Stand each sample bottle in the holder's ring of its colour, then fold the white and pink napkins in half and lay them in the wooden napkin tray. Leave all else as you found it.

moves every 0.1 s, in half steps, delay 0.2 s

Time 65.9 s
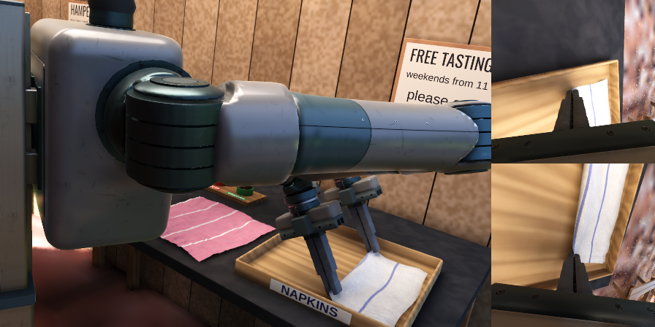C516 R560620449543585470571447453004e583528412 L594620500545585470570447453016e489554559

hold
R496494501 L496494499
R484478507 L484476507
R471454517503500503500e488452520 L471454517501500501500
R463422522507500510500e491416508 L462420524507500510500e496440518
R460394525514500520500e500400477 L459394524512500521500
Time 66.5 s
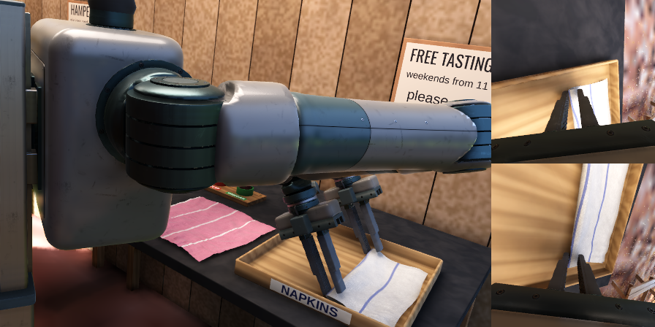C516 R559618449544585470570447453020e582526414 L593618500544585470571447453020e487552560

R462376521519500529500 L463374519518500530500
R470374515521500533525 L469374514522500534525
R477392511519500529500 L476390510519502531500
R483416508517500523500 L482414507515502524500
R489448506 L487446504510500516500
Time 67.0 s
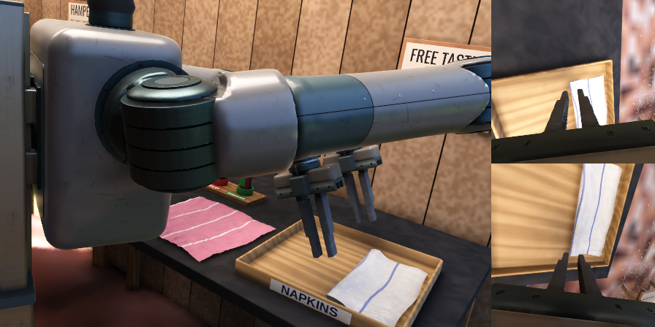C516 R552598454531593479577463448045e583508405 L586598505531593479577462449045e492533560

hold
hold
R497496500
hold
hold
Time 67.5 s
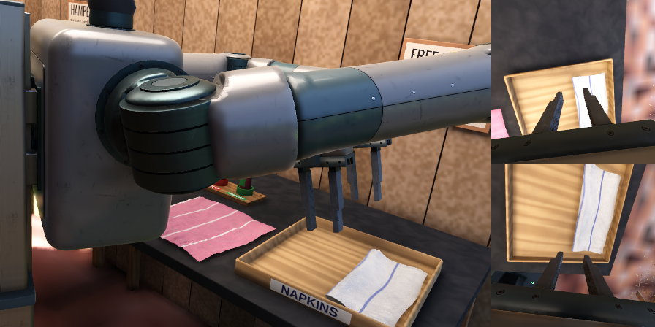C516 R551589455523596485580472447045e584505400 L584589506523596484580472447045e494527558

hold
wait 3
B496504505
B487512519
B476523536
B467531548
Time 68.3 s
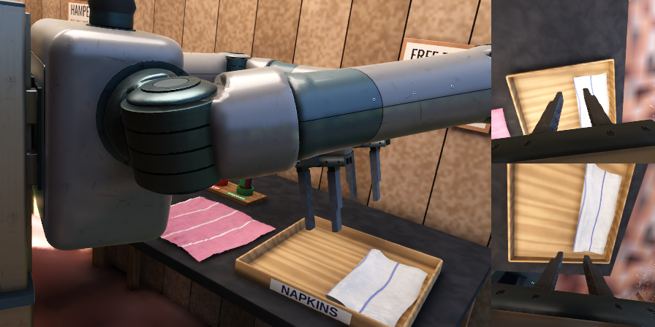C516 R548590458523596485581473448045e582505404 L581590509523596485582473449045e488527560

B464534552
B467531548
B476523536
R513504493500500503500 B488511519
hold
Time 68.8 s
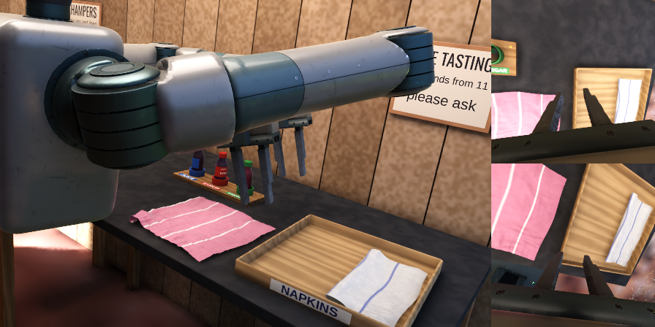C516 R512589482527596489588471463045e558505433 L536588538526596489589471464045e440527571

hold
hold
R489494500
hold
hold
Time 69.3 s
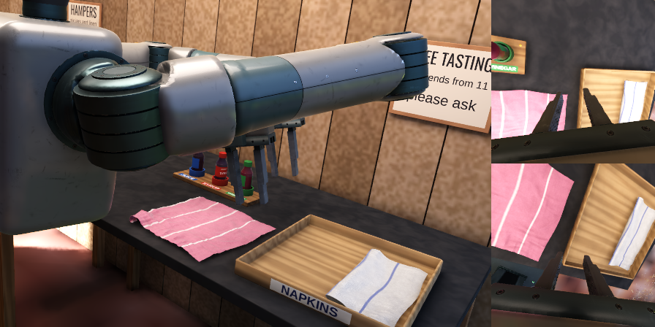C516 R514589482525596489589473464045e558505434 L537589538525596490589473465045e438527571

hold
hold
hold
hold
hold
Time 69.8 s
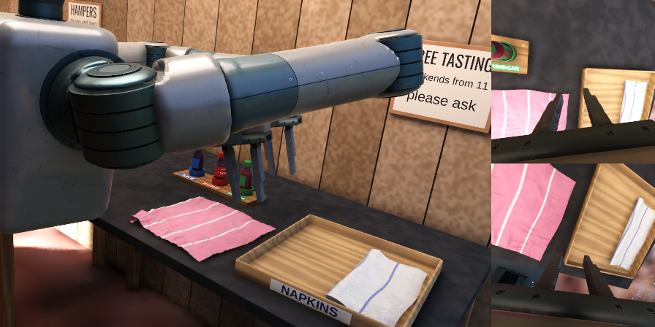C516 R513589482525596489589472464045e558505434 L536589538526596489589472464045e438527571

R486506497503504503500 L494504491503504503500
R475514497504510507495 L490514481504510507495
R458526494508518514500 L486526469508518514500
R445536492511524517497 L479536459510524519497
R434542492512528521500 L477542453512528521500
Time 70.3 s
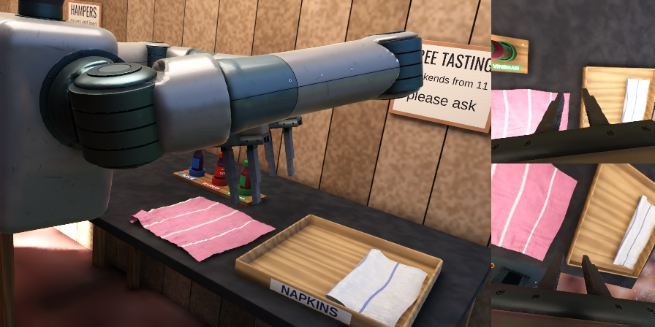C516 R510591482522597490588476460040e558507435 L535591536522597490588476460040e439528570

R428546492514530523496 L474544450514530523497
R427544493514530523500 L474544450514530523500
R432540493514528523500 L475540454514528523500
R444532494512524519500 L479532462511524517500
R458524497508518514500 L485524470508518514500
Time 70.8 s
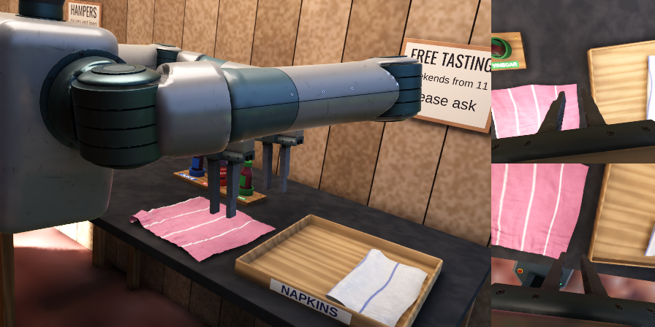C516 R497600481507600496581493442033e560517435 L530600527506600496581493442034e448528564

R473514498 L489514483
hold
R493502498 L497502497501502501500
hold
L499498499
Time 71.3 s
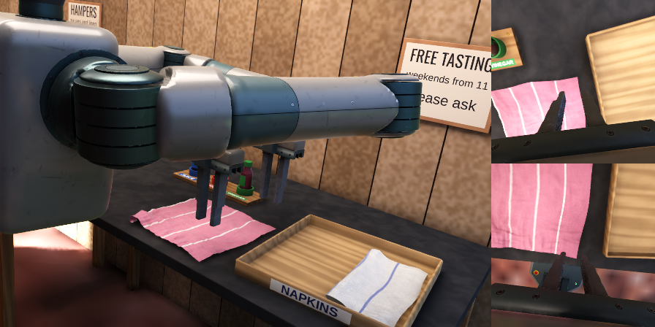C516 R492603480500600500576500435033e560522434 L529603524500600500577500436034e452529562

hold
R499502499 L499500499
R493516498 L496516501
R489538497 L493538504
R483566497501502501500e497548511 L493566507
R483586497 L493584507499502499500
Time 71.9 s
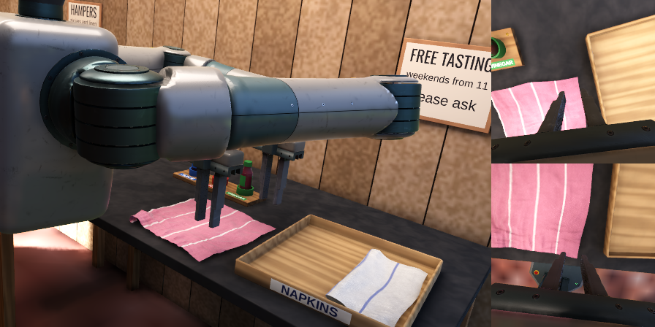C516 R491605480500600500576500435033e560524435 L528605524500600500576500435034e452530562

R487588498 L494588506
R490578498 L496580501
R496562499 L497562500
R497546497 L499544499501500499500
L499526499
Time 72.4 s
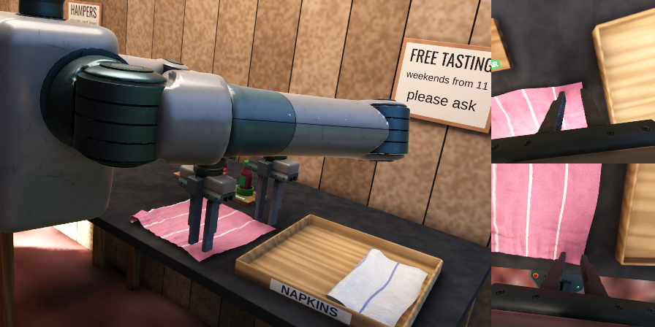C516 R489621480499600500576500435033e559535437 L528621525500600499576500435034e451539561

R499512499 L499512499
R499504499
R499504499500500500497 L499504499500500500497
R499504499500500500509 L499502499500500500496
L499502499500500500509
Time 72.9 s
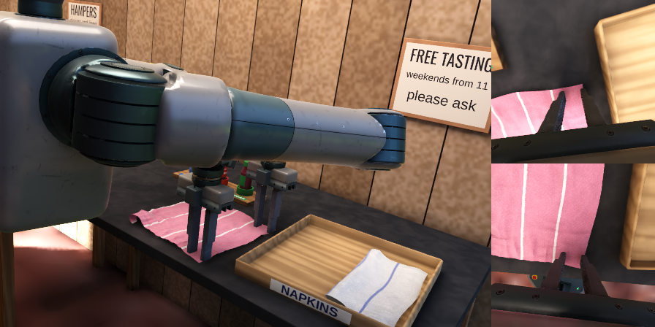C516 R489624480500600500576500435032e559537437 L528624525500600500576500435033e452541561

hold
hold
R499504499500500500490 L499502499500500500490
R499504499500500500490 L499502499500500500490
R499504499500500500490 L499502499500500500490
R499504499500500500490 L499502499500500500490
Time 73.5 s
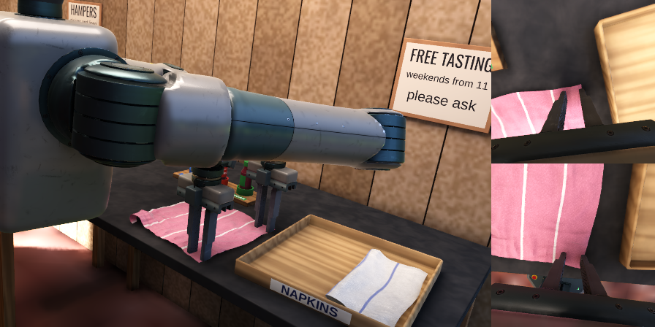C516 R489624480500600500576500435022e559537437 L528624525500600500576500435022e452541561

R499504499500500500492 L499502499500500500494
R499504499500500500493 L499502499500500500494
hold
L499502499500500500495
hold
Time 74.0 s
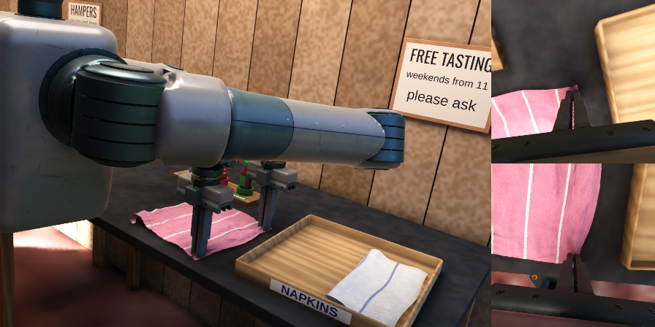C516 R488624480500600501576500435004e559537437 L528624525500600500576500435004e452541561

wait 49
R499498499500500500500
hold
R499500499500500500495
hold
R500500497500500500508
R500502497
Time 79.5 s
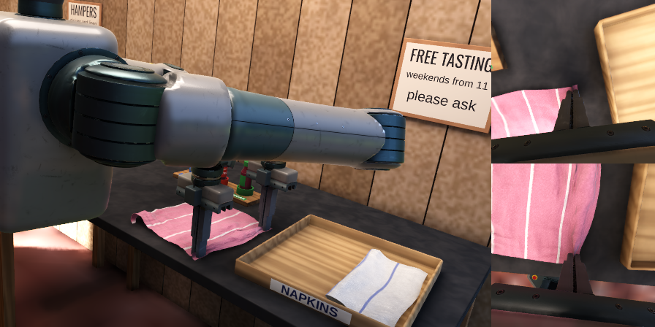C516 R488624480500600501576501435002e559537437 L528624525500600500576500435002e452541561

R501504496500500500497
R501504496499500501495
R500504497499500501504
hold
hold
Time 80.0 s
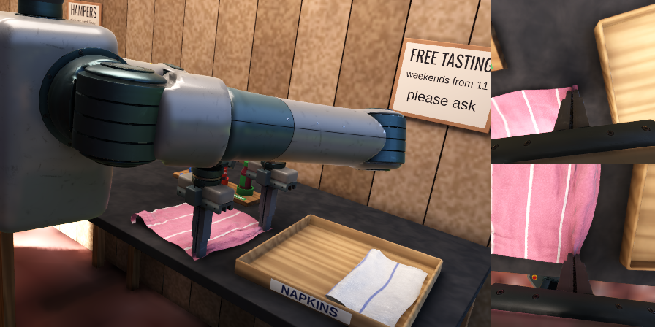C516 R489624480499600501576501435002e559537437 L528624525500600500576500435002e452541561

hold
hold
hold
R500502497500500500495
hold
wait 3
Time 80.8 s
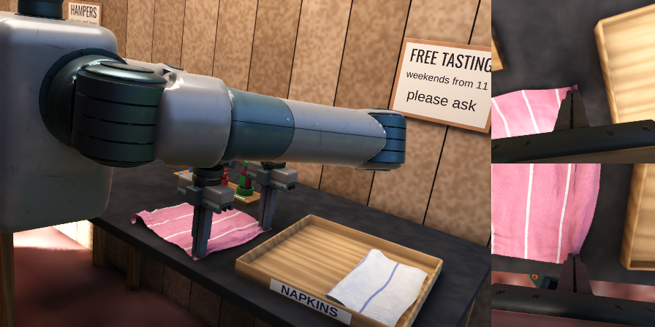C516 R489624480499600500576501435002e559537437 L528624525500600500576500435002e452541561

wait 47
R497478500 L497478500
R496450501499500499500 L496450501
R494410503 L496408501
R493380501 L494378503
R494360500 L496358501499502499500
R496354501500502500500e496392493 L497352500
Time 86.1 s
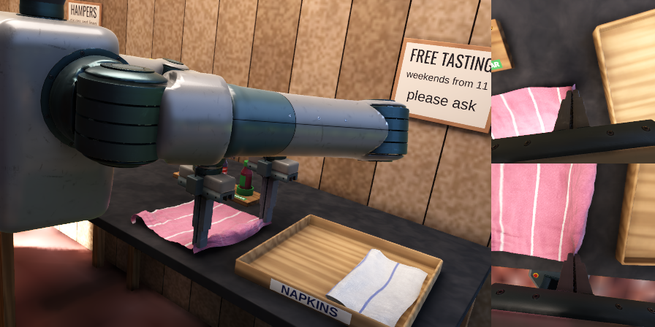C516 R488613481500600500576500435002e559530437 L527614526501600500576500435002e451535563

R496350501 L500348500
R496350501500502500500 L500348500
R496348501 L500346500
R496350501 L497350500
R490358507e482408487 L491358506501502501500
